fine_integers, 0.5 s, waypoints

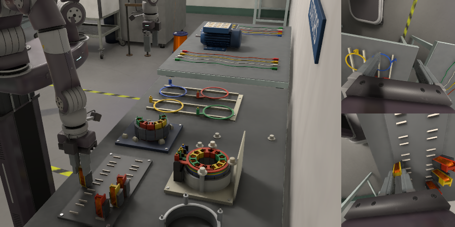R 382 -347 65, 1 0 -100, 100 1 1, 21. L 297 474 189, 0 0 -100, 0 100 0, 94. Base. Camera 893 -1087 687, -27 85 -46, 95 30 -1
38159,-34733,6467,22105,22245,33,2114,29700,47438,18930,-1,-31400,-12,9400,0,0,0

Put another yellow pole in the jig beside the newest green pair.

38673,-29881,9075,17486,26046,7,1116,29706,47481,18910,-2,-31403,-31,9400,-43,-46,-8
